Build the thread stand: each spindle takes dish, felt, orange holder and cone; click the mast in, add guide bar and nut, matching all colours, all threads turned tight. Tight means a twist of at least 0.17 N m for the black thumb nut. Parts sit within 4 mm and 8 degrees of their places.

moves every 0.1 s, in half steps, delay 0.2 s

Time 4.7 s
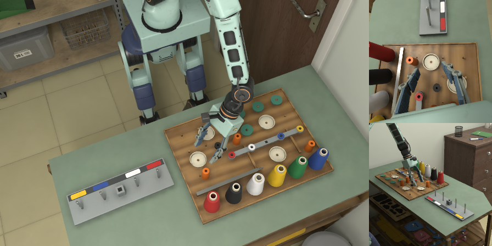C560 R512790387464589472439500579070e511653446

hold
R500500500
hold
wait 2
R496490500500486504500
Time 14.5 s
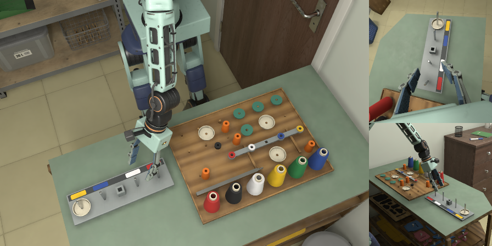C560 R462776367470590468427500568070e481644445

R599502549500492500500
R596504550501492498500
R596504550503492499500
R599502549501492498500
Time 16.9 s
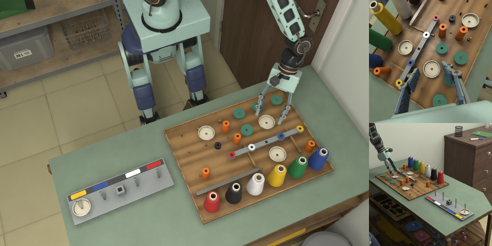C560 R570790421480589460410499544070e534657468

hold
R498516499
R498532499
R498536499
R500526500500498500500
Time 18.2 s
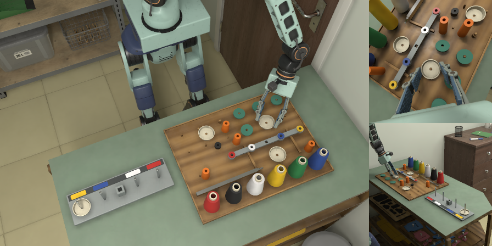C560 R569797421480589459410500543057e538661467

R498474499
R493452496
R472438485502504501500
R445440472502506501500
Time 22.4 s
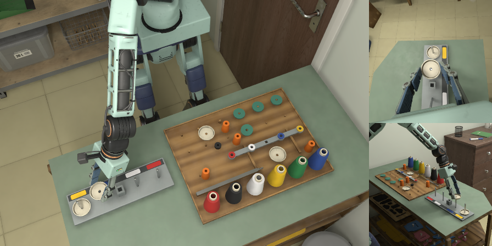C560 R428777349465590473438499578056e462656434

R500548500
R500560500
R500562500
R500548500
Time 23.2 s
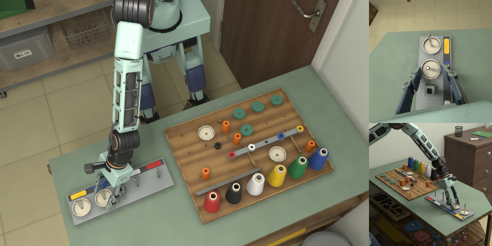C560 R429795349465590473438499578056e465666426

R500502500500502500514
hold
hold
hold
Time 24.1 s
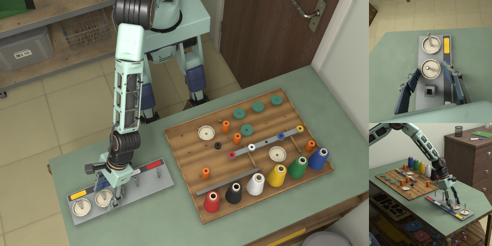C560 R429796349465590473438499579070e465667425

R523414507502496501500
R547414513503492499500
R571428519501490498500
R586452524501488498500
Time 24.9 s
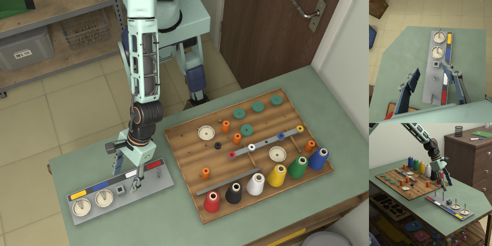C560 R451771355469590470429499570070e471648440

R604514529501486498500
R602514528501484498500
R602514528501484498500
R603514526501484498500
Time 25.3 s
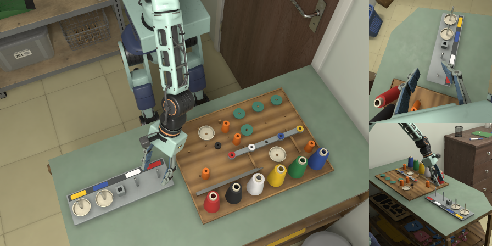C560 R474774362473590467421499562070e481646443

R604514529501484498500
R602514528500486500500
R604514529500486500500
R605514527501484498500
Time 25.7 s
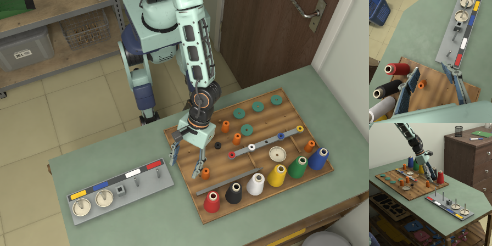C560 R497776368478591464414500552070e491645446

R603512526501484498500
R604512529500484500500
R606514530500484500500
R605514527498484499500e553516514
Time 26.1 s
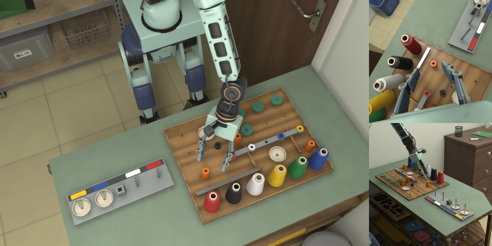C560 R519779374482591462409500542070e501647447

R605514527498484499500
R606514530498484499500
R602512528497486501500
R601512527497486501500
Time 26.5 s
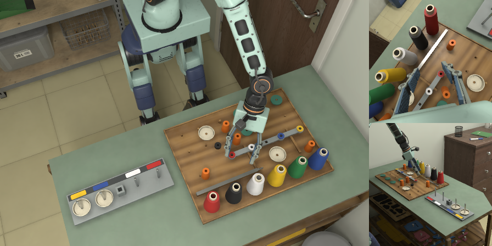C560 R542782380487590459405500531070e512651450

R605514527498484499500
R597516525498484499500
R581516522497488501500
R557518516498492499500
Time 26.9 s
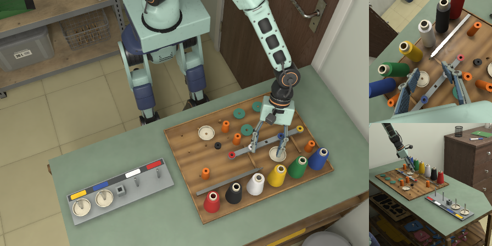C560 R565785386491590457402499520070e522657452

R528520508500496500500
R506516501
R500508500
hold
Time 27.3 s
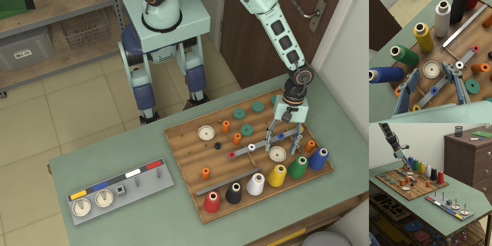C560 R575789389492589456401499515070e529662453

hold
hold
hold
R498518499
R500534500
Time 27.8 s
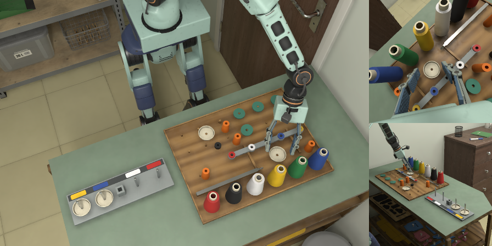C560 R575790389492589456401499515070e529663452

R500534500
R500526500
R500514500
hold
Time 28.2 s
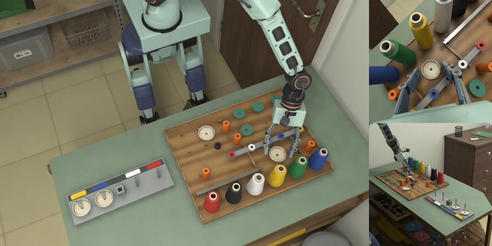C560 R575796389492589456401499515070e532666452

hold
hold
R500500500500500500483
hold
hold
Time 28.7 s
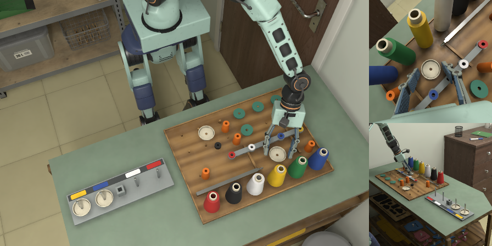C560 R575797389492589456401499515070e532667451

hold
hold
hold
R498488499
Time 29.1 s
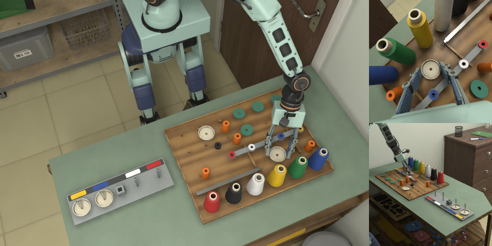C560 R575797389492589456401499515057e532667451

R496466498
R478452495501504498500
R447450489501510498500
R420460481503514499500
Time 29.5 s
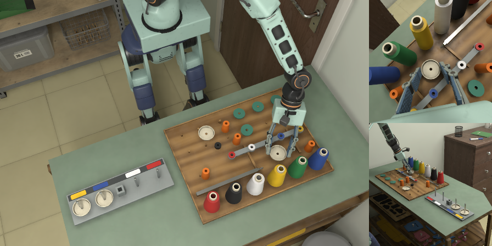C560 R574792388493589455401499515057e531665452

R404472477503518499500
R398480474503520499500
R398482474502520501500
R394484474504520502500
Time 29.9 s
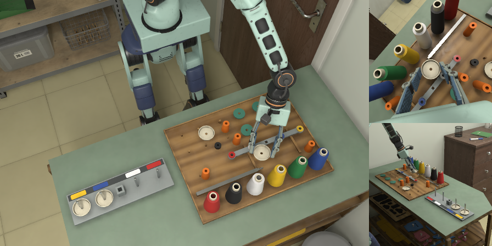C560 R556785384489590458404501526057e521656452

R395486477504518502500
R396486475502520501500
R396484475500520500500
R396484475500520500500
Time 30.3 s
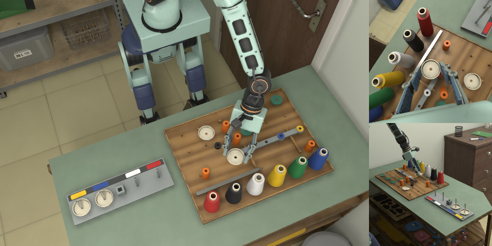C560 R534781379483591462408500540057e511650450

R397484474502520501500
R396486475501520503500
R396484475499520502500
R396484475499520502500
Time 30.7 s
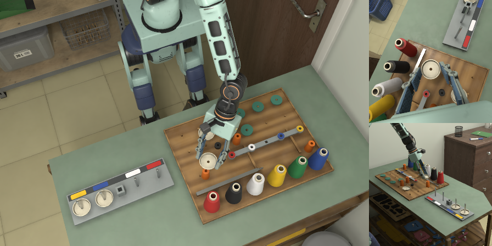C560 R511778374477591465415499553057e501647448

R397484476499518502500
R397484474499518502500
R394484474499520502500
R394484474499520502500
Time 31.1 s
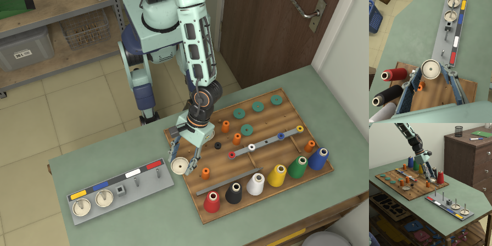C560 R488774368472591468424499565057e492645447

R397486476496518503500
R405494475496518503500
R418506480498516504500
R440516485499512502500
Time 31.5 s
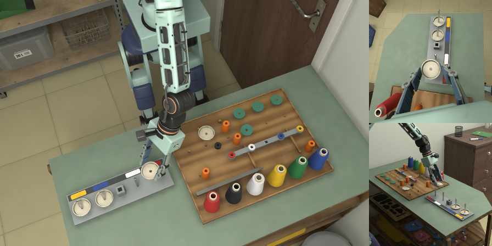C560 R466771363467590471434499575057e483645445

R472520492
R492518498
hold
hold
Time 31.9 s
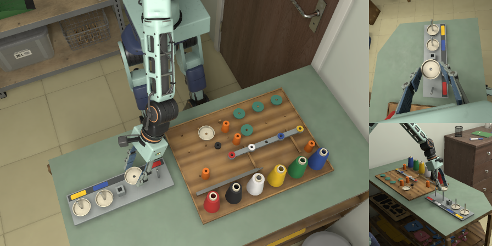C560 R455775360464590474439499580057e479648440

hold
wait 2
R500508500
R498516499
R498520499
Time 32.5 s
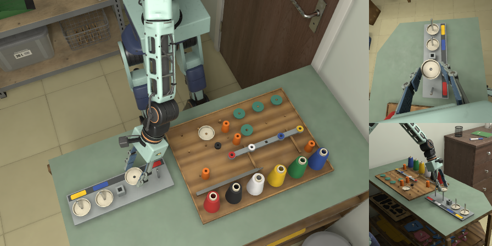C560 R455775360464589473439499579057e480649440

R500524500
R502536501
R500550500
R501560498
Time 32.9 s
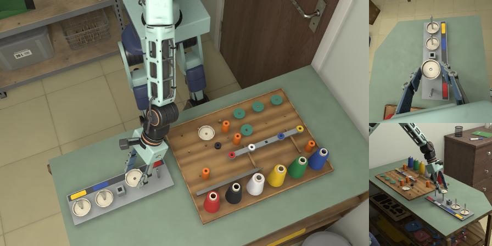C560 R455779360464589474439499579057e481651438

R501562498
R500548500
R500530500
R502514501501500498500
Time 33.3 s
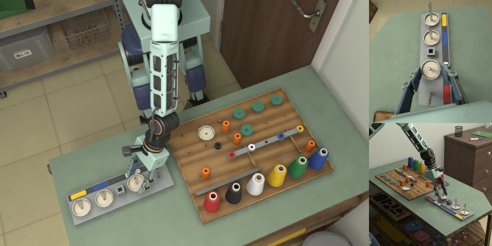C560 R455790360464589474439499580057e484658431

hold
hold
R500502500500500500512
hold
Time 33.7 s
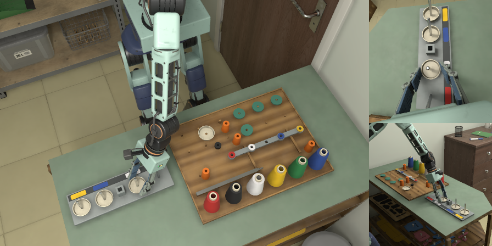C560 R455795360464590474439499580057e485661430

hold
hold
R500494500
R500474500
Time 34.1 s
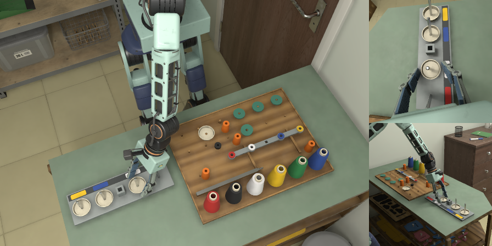C560 R455796360464590474439499580070e485661429

R501452503
R512428511
R525416522500502500500
R546424537500504500500
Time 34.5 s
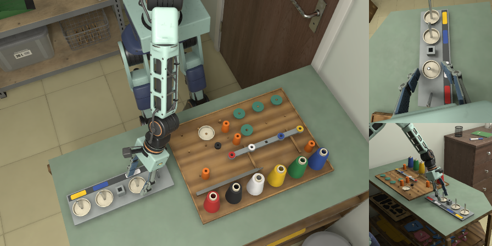C560 R455790360464590474439499580070e483657432

R563446553502506501500
R574476561502506501500
R579496565500506500500
R579512565500506500500
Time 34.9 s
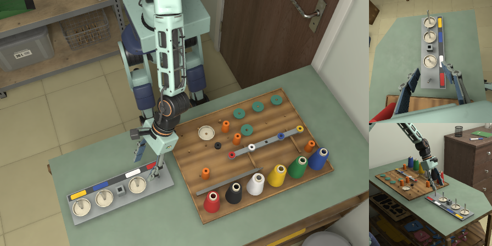C560 R464775368464590474441499581070e485646444

R580520566502508501500
R579524565502508501500
R579526565502506501500
R577526565500506500500
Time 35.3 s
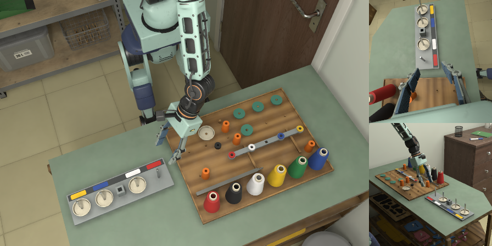C560 R482776382462589476445500584070e495643451

R579526565501506498500
R577526565501506498500e551510519
R578526563500506500500
R568526556502506501500
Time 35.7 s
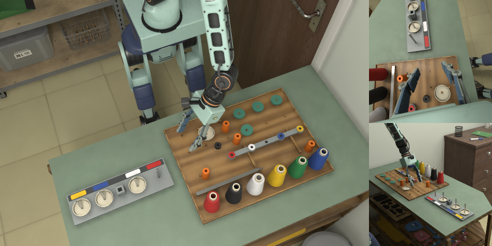C560 R498781396461589477449500586070e506644455

R554526544
R530524525501502498500
R511522510
hold
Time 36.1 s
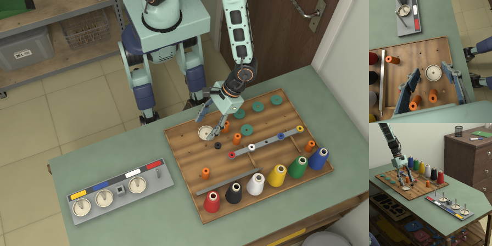C560 R513787408459589479452499588070e516648458

R498504499
hold
hold
hold
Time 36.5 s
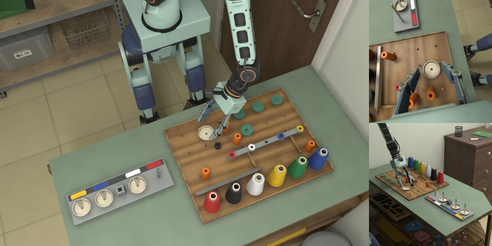C560 R514790409460589479453499588070e518649457

R500518500
R500534500
R501534498
R501524498
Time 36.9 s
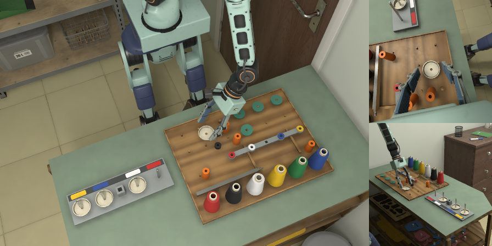C560 R514791410460589479453499588070e519650457

R500512500
R500504500
hold
hold
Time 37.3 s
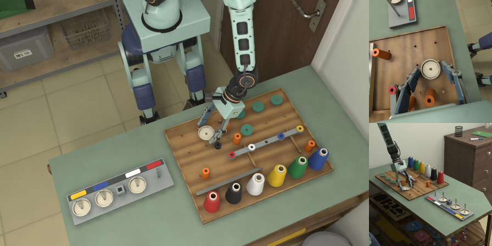C560 R514797409460589479453499588070e522654455

R500500500500500500483
hold
hold
hold
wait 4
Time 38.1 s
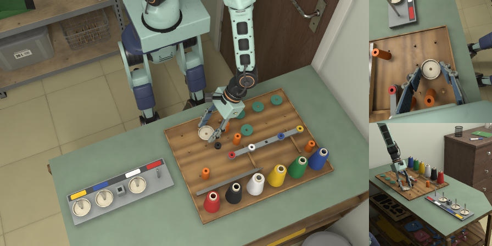C560 R514797409460589479453499588058e522654455

R498490499
R496472495
R483460485
R464458466
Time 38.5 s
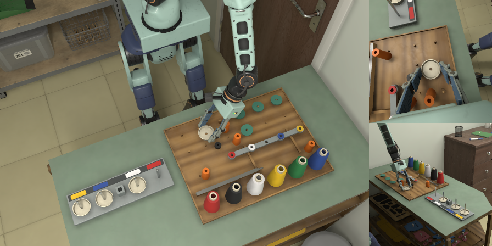C560 R514796409460589479453499588057e522654455

R446460447
R436462436
R432462431499498502500
R430464430
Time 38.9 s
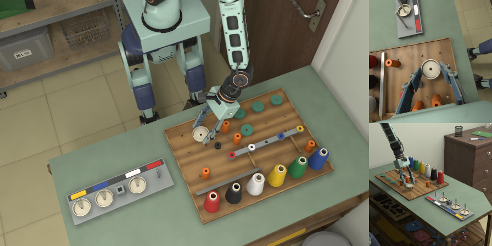C560 R507787402460589479453499588057e513648454

R432464431
R430464430
R430464430
R430466430498498499500
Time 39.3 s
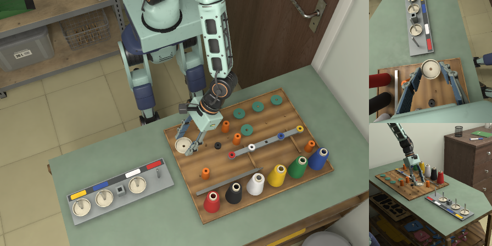C560 R493779388460589479452499588057e502645450

R436476436
R447492446
R463506463
R484514483
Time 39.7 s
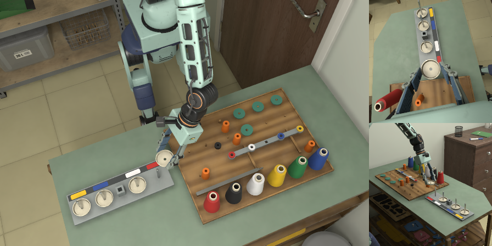C560 R479773374461589479452499587057e492645446

R496514495
hold
hold
hold
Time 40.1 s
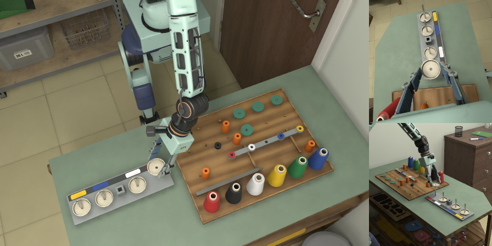C560 R473775368460589478451500587057e491648442

hold
hold
R500510500
R500518500
R501522498
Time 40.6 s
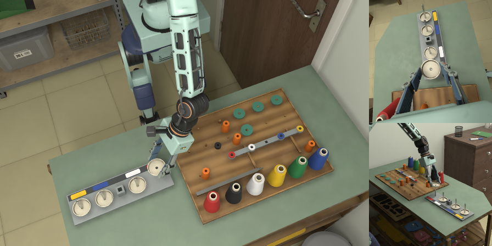C560 R473775368461589478451500587057e491648442

R500522500
R500534500
R500550500
R500562500
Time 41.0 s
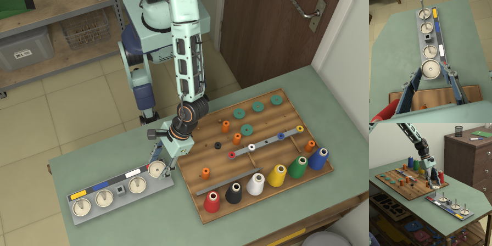C560 R473780368460589478451500587057e492651440

R500562500
R500548500
R500530500
R500514500
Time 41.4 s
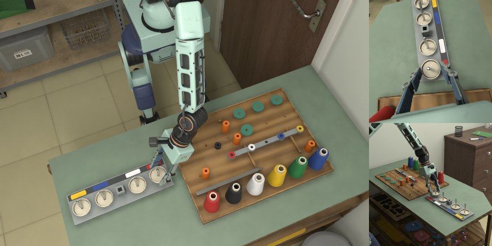C560 R473793368460589479451499587057e496658434

hold
R500502500
hold
R500502500500500500513
hold
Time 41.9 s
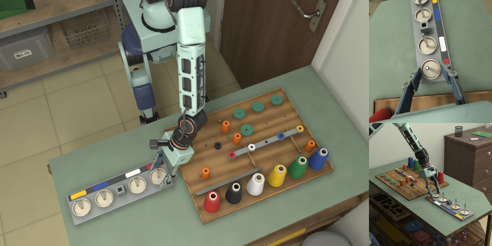C560 R473796368460589478451500587057e497661433

hold
hold
R502496501
R505482503
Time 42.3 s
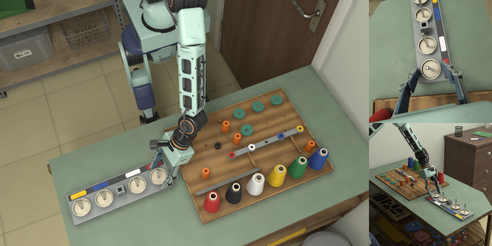C560 R473796368460589478451500587070e497661433

R516468508503498499500
R540468523504494497500
R567474537505492496500
R587478550507490495500
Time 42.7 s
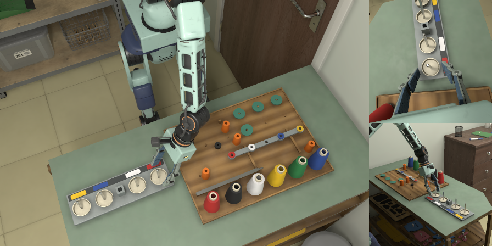C560 R475791369461590479450499587070e496658435

R594482553507490495500
R594486553507490495500
R596486554507490495500
R596486554507490495500
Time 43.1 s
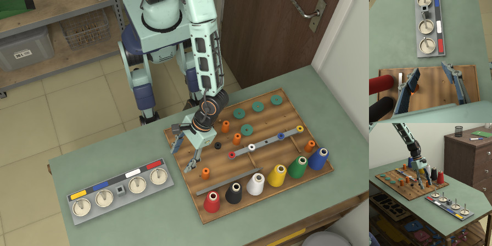C560 R494787380466592480444498583070e499652442

R598484555507490495500
R597486557507490495500
R596486554508490493500
R594486553508490493500
